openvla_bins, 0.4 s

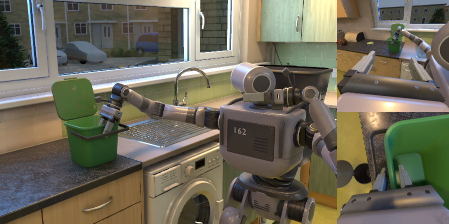R -294 96 1632, -39 92 -8, -73 -25 64, 32. L 298 -50 1340, -91 2 42, 42 0 91, 94. Camera 586, -1 -98 -21

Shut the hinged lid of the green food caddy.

142 89 133 128 128 128 88 128 128 128 128 128 128 255
